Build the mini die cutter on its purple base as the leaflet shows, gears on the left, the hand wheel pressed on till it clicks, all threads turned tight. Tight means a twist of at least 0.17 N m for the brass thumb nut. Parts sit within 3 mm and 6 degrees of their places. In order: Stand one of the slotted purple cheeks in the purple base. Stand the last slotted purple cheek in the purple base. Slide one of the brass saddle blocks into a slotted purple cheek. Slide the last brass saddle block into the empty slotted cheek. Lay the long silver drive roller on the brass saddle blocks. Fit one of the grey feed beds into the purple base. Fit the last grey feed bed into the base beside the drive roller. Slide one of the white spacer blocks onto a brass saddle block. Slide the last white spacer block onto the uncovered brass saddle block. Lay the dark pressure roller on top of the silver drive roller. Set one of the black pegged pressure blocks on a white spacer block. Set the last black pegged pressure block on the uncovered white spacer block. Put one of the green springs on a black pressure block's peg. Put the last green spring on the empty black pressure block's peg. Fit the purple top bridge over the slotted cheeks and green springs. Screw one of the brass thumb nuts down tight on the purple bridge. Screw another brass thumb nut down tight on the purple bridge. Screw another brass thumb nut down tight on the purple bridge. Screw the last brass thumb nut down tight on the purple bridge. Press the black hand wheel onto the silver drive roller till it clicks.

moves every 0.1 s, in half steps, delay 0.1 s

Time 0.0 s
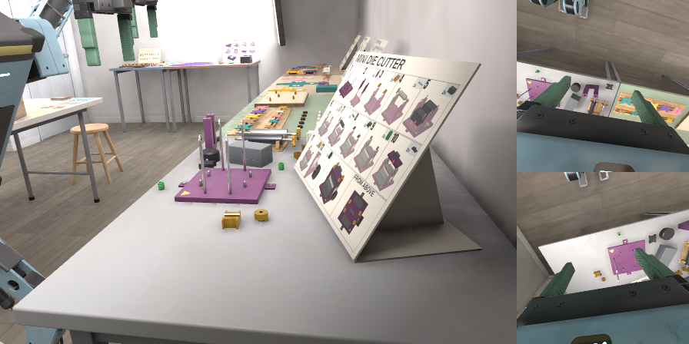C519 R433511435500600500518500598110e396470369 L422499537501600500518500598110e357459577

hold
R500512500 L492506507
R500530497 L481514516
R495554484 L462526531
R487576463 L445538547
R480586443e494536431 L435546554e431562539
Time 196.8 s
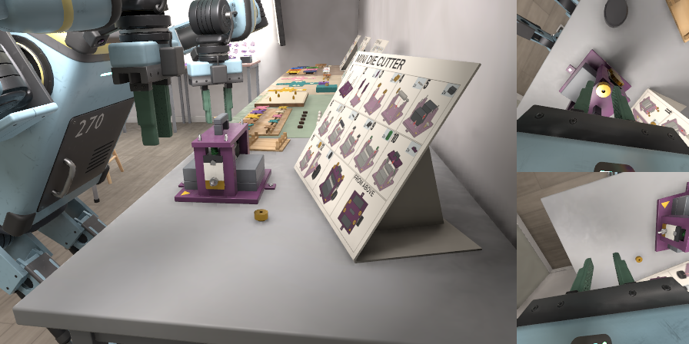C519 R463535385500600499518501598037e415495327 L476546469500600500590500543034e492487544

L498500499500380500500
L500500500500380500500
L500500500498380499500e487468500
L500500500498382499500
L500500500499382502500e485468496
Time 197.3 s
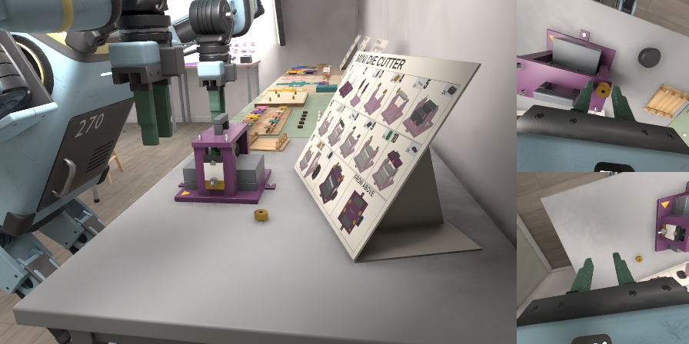C519 R463535385500600499518501598037e415495327 L476546469501600499501501600034e489480544

L500500500499388502500
L500500500500430500500
L500500500500474500500
hold
hold
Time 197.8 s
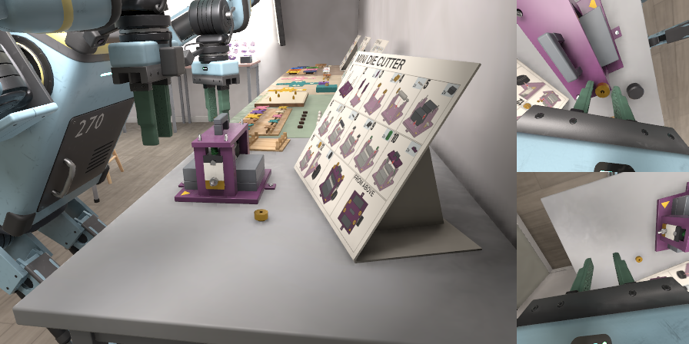C519 R463535385500600499518501598037e415495327 L476546469501600500432501573034e487474543

L500500500500518500478
L500500500500542500500
L500500500500576500500e508516503
L500500500500602500500
L500500500500616500500
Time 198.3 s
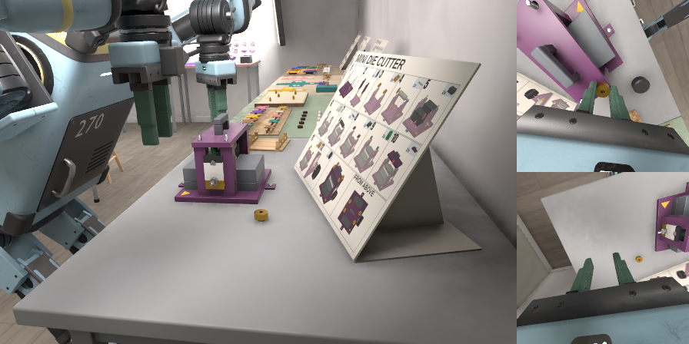C519 R463535385500600499518501598037e415495327 L476546469501600499457501590024e488476544

L500500500500620500500e512530504
L501500498500620500500
L501500498500618500500
L501498498500618500500e508522499
L500498497500620500500
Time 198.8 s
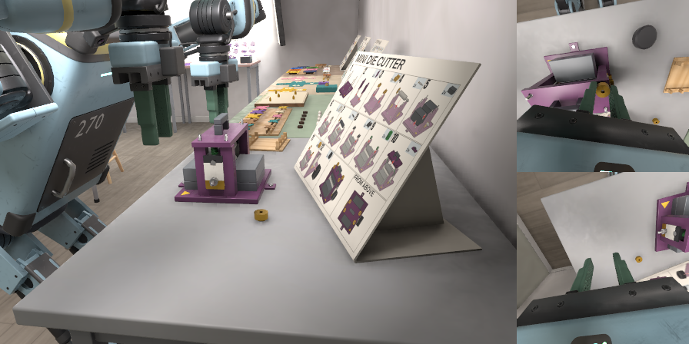C519 R463535385500600499518501598037e415495327 L476546469500600500560500580024e491485544

L500498497500620500500
L500498497500620500500e508526499
L500498497500620500500
L498498499500618500500e506520499
L498498499500618500500
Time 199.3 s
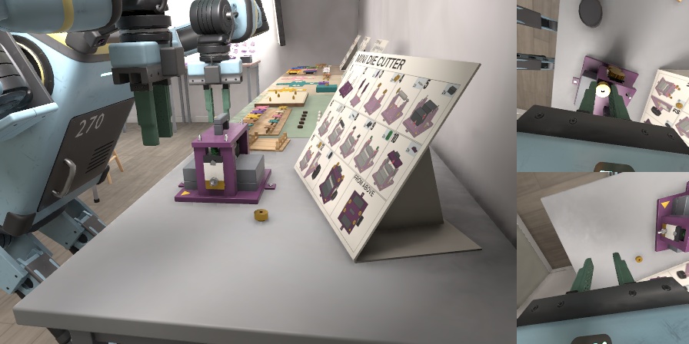C519 R463535385500600499518501598037e415495327 L476546469500600500598500482023e493491544

L498498499500620500500
L498498499500620500500e505520496
L500498500500620500500
L500498500500620500500
L500498500500620500500e502516494
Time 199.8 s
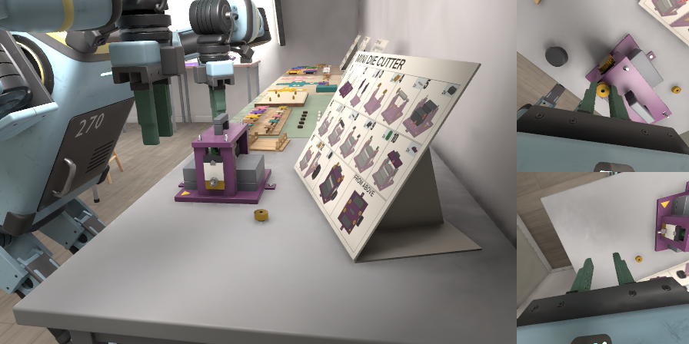C519 R463535385500600499518501598037e415495327 L476546469501600500529500404022e495497543

L500498500501620498500
L500498500501620498500
L500498500503622500500e504516495
L501498498503620500500
L501498498501620498500
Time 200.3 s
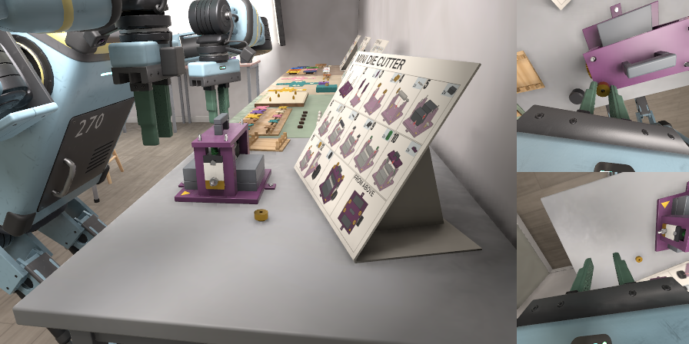C519 R463535385500600499518501598037e415495327 L476546469501600500427501431022e496503543

L501498498500610500500e501510498
L501498498500570500500
L501498498500526500500
hold
hold
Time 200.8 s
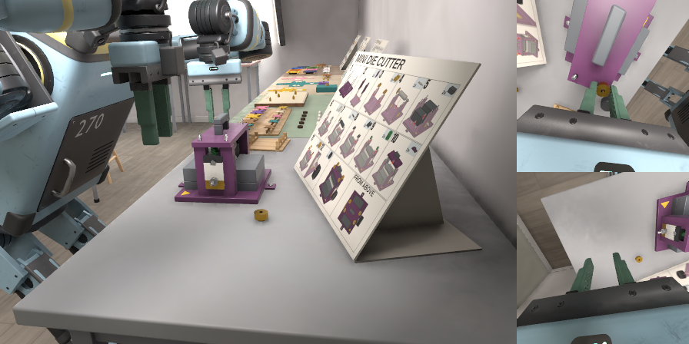C519 R463535385500600499518501598037e415495327 L476546469501600500400501500022e496505542

L501498498500482500512
L501498498500460500500
L498498499500428500500
L497500500500402500500
L499500502500390500500e497482500
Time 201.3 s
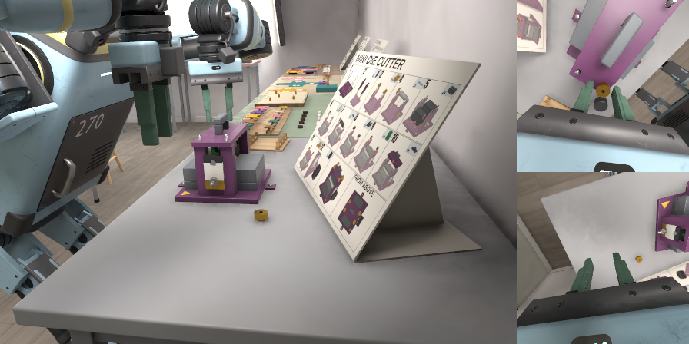C519 R463535385500600499518501598037e415495327 L476546469501600500404501472034e496504542

L500500500500388500500
L500500500500388500500e498476503
L500502500500388500500
L500500500498388499500
L500500500498388499500
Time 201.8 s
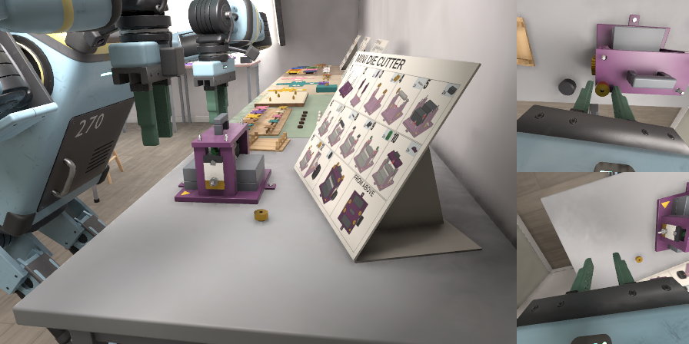C519 R463535385500600499518501598037e415495327 L476546469501600501475501403034e495499542

L500500500500386500500e496480502
L500500500499388502500
L500500500499386502500e494476505
L499500502500386500500
L500498500500388500500
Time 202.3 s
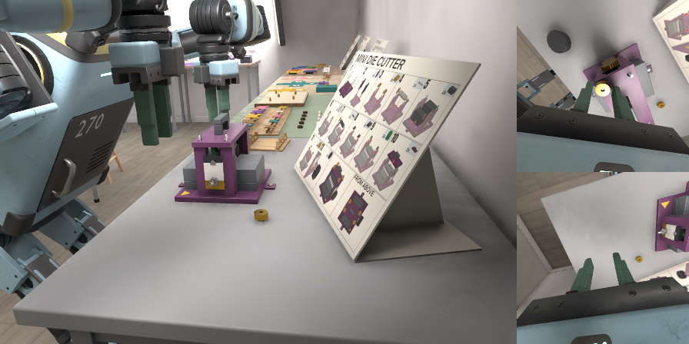C519 R463535385500600499518501598037e415495327 L476546469500600500572500430034e494495544

L500500500500388500500e495478504
L500500500500386500500
L500500500500388500500e494476505
L500500500498390499500
L500500500498388499500e490472503
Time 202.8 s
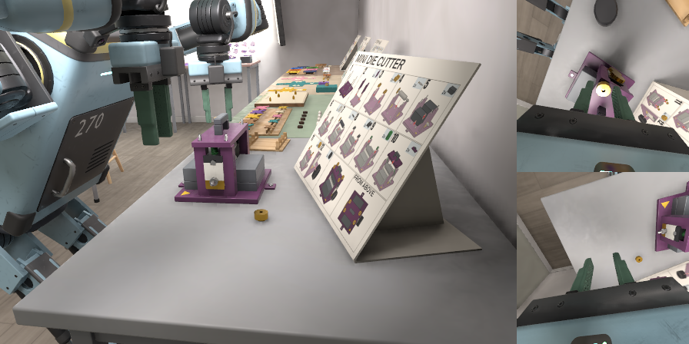C519 R463535385499600499518501598037e415495327 L476546469500600500596500527034e493489544

L500500500499386502500
L500500500499386502500
L500500500500388500500e490472500
L500500500500386500500
L500500500500386500500
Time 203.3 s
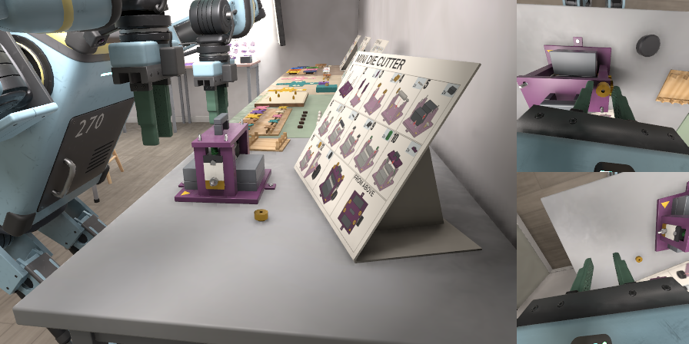C519 R463535385500600499518501598037e415495327 L476546469501600500525500597034e490482544

L500500500500388500500e487468498
L500498500498390499500
L500500500498396499500
L500500500500432500500
L500500500
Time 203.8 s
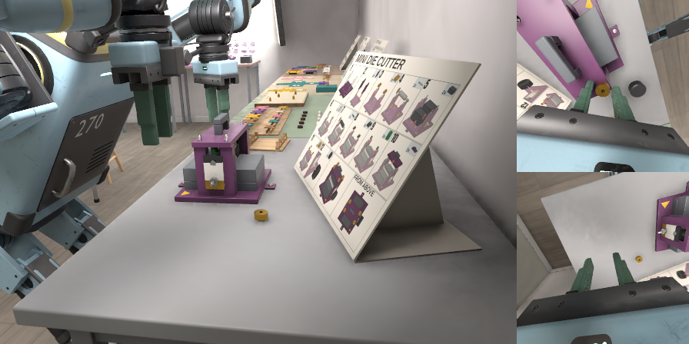C519 R463535385500600499518501598037e415495327 L476546469501600499431501572034e487474543

hold
hold
L500500500500518500478
L500500500500540500500
L500500500500574500500e508516506
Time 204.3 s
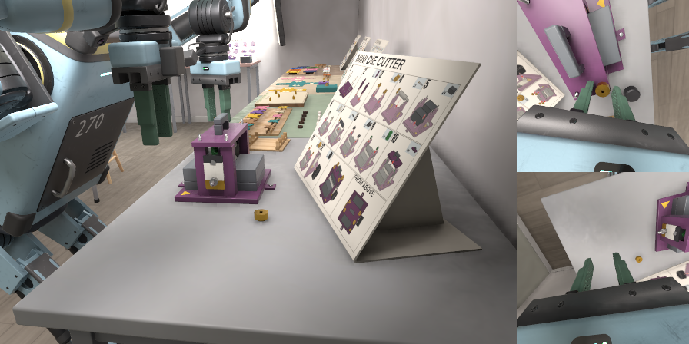C519 R463535385500600499518501598037e415495327 L476546469501600500426501568031e487474543

L500500500500604500500
L500500500500618500500e512528504
L500500500500620500500
L500500500500622500500
L501500498502620501500e512528501
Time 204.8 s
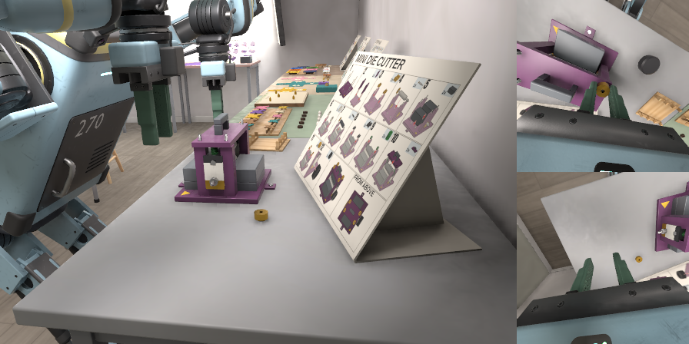C519 R463535385500600499518501598037e415495327 L476546469501600499508501600022e490481544

L501500498502620501500
L500500497500620500500
L500500497500620500500e507520498
L500500497500620500500
L500500497500620500500
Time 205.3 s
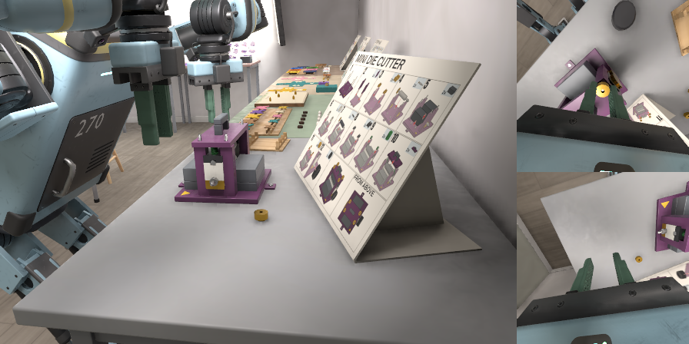C519 R463535385499600499518501598037e415495327 L476546469500600500593500537022e492488544

L500498497500622500500
L500498497500622500500e505518496
L500498497500620500500
L498498499500620500500
L498498499500620500500e504516495
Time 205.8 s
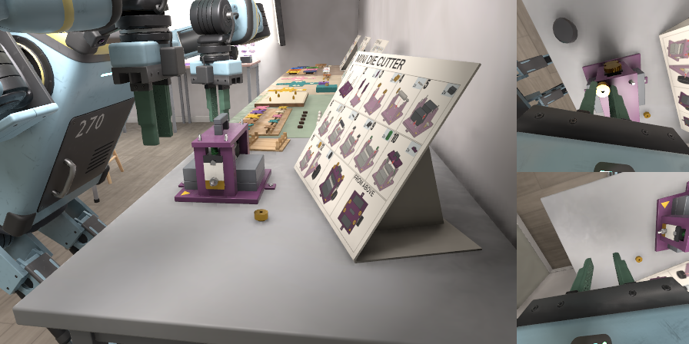C519 R463535385500600499518501598037e415495327 L476546469500600500574500432022e494495544

L498498499500622500500
L498498499501622498500
L498498499501622498500
L498498499500614500500e502514497
L498498499502572501500
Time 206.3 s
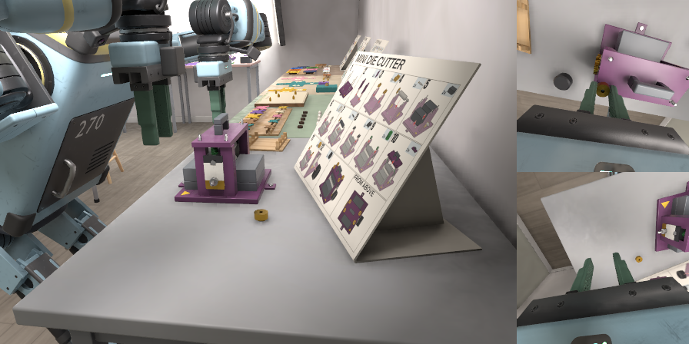C519 R463535385500600499518501598037e415495327 L476546469501600500472500404022e496501543

L498498499500530500500
hold
hold
L498498499500538500500
L498498499502570501500
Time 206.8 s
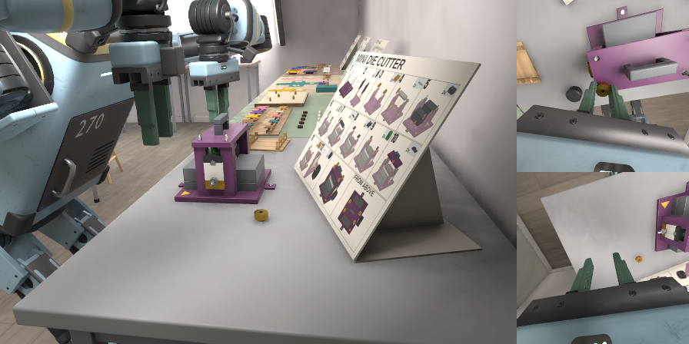C519 R463535385500600499518501598037e415495327 L476546469501600500444501417023e496502543

L498500499502554501500
hold
hold
hold
L498500499500538500500
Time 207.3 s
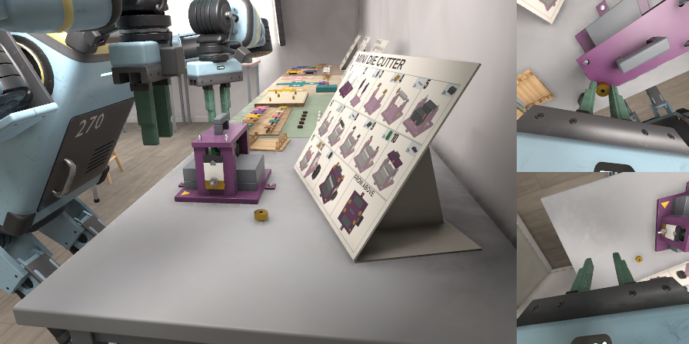C519 R463535385500600499518501598037e415495327 L476546469501600501420501441024e496503542

L498500499500568500500e502508501
L498500499499550502500
L500500500499520502500
L499500502500506500500
hold
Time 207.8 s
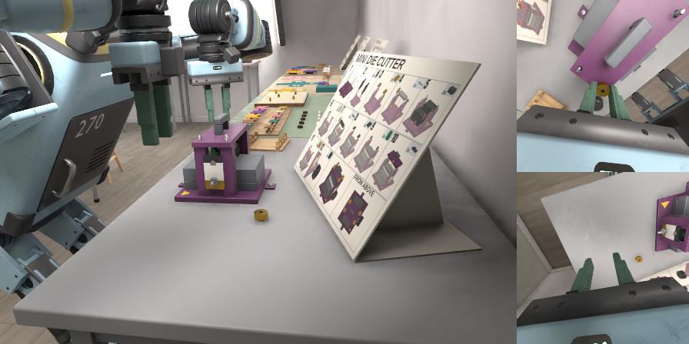C519 R463535385500600499518501598037e415495327 L476546469501600500405501469023e496505542

hold
L499500502500538500500
L500500500500570500500
L500500500500554500500
hold
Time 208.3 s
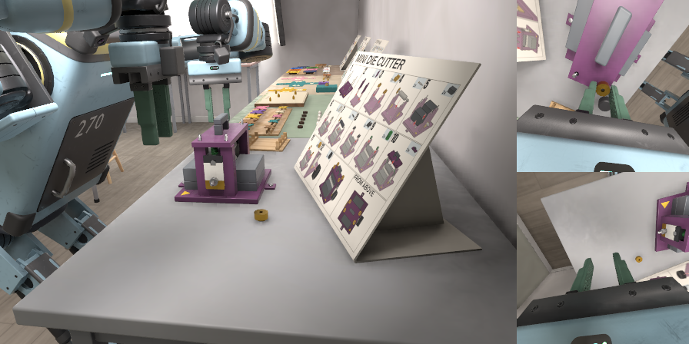C519 R463535385500600499518501598037e415495327 L476546469501600500400501499024e496506542

hold
L498500499500502500500
R500500500500498500503 L498500499500502500510
R503506502500492500500
R506510505500482500500 L500498500
R514506511500462500500 L502486501
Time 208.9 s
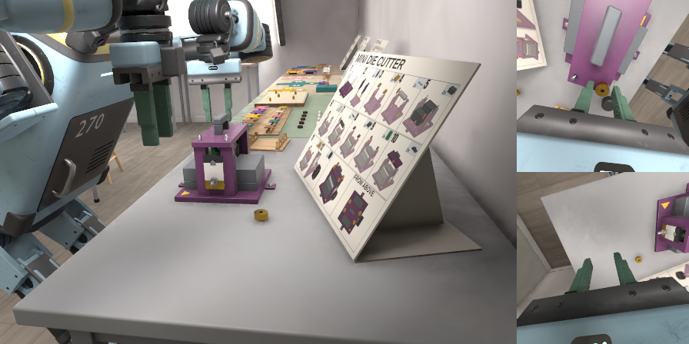C519 R463535385500600499515501599040e415495327 L476546469501600500400501503034e496507541

R524502515500442500500 L502468501e497472500
R528500519500428500500 L501452508500494500500
R530500520500420500504 L504446518500484500500
R531500523500420500500e537494517 L509462542500468500500
R531500523500418500500 L515482564500450500500
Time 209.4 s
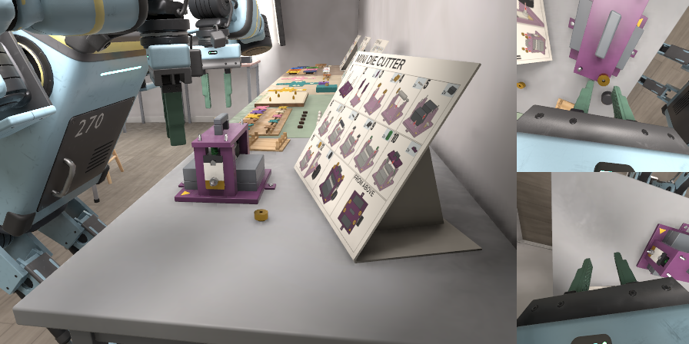C519 R469536389500600499462500592044e423496329 L476536471501600500400501498034e495501543

R531500523500418500500 L519494582500436500500e474490593
R532500521500418500500 L522500591502430501500e458472603
R532500521500418500500 L521500595502426501500e449476609
R529500521500420500500 L521500593500428500500
R532500521501418498500 L520498590500430500500
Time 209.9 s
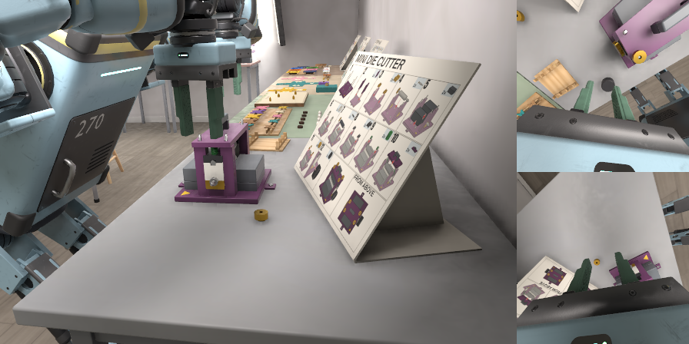C519 R477536395499600500409499541044e432495334 L481534492500600500417500444034e487496567

R532502521500418500500e531504518 L518500580502436501500
R530500520500418500500e532502521 L514500558503452500500
R529500521500420500500e530504520 L508500536501472498500
R530502520500420500500e531504523 L504500518501488498500
R530508520501418498500e527508520 L501500506500496500500
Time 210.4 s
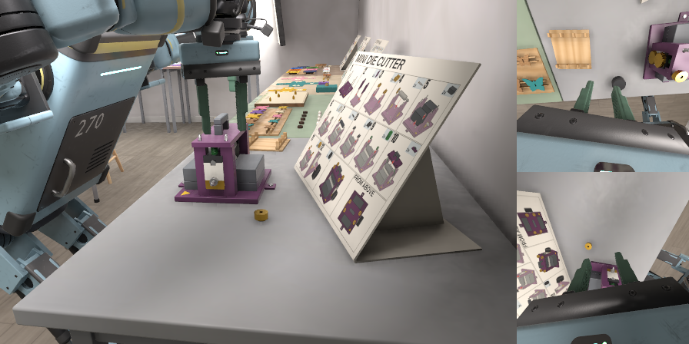C519 R485536401499600500406499467044e441497340 L485534510500600500455500411034e475498584

R532532521501416498500e527520517
R532556521500418500500
R530580520498420499500
R528590519501428498500
R519594514501444498500e516544512
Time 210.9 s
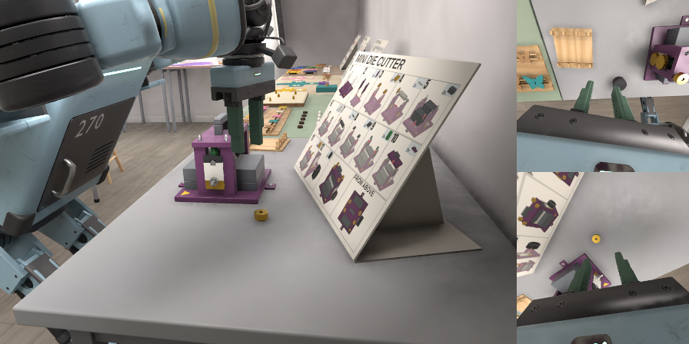C519 R494547407499600500454499411044e449503345 L485534511500600500456500410034e475498585

R513592510500462500500e510540507
R506572505500480500500e505532504
R502552501
R500526500
hold
